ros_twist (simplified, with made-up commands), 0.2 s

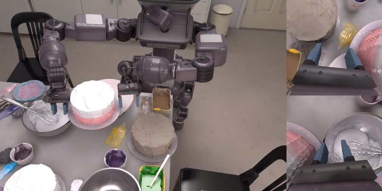R 819 -442 134, 42 4 -91, 14 -99 3, 39. L 733 -132 130, 58 14 -80, 19 -98 -3, 68. Camera 1525 28 976, -71 -8 -70, -12 99 0

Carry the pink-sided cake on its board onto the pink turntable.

right_twist: {linear: {x: -0.040, y: 0.007, z: -0.001}, angular: {x: 0.00, y: 0.00, z: 0.00}}
right_gripper: {position: 0.042}
left_twist: {linear: {x: -0.037, y: 0.004, z: 0.004}, angular: {x: 0.00, y: 0.00, z: 0.00}}
left_gripper: {position: 0.071}
